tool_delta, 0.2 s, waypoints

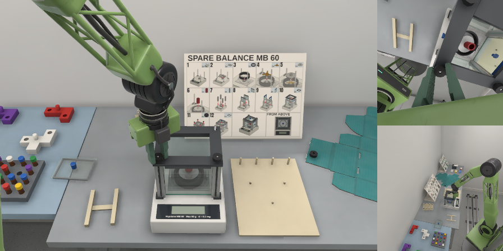R -85 613 607, 0 100 0, 84 0 54, 24. Base. Camera 814, -1 64 77, 100 1 0

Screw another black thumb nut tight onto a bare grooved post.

R499500500500500501511 B500500500
